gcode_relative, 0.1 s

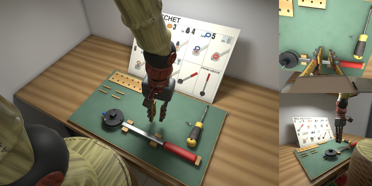R 382 -82 77, 0 1 -100, 11 -99 -1, 20. Camera 18 -244 654, 56 35 -75, 47 -88 -6

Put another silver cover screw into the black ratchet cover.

G91 G1 X4.9 Y-9.7 Z-1.1 A-0.1 B0.0 C-9.1 S20.4
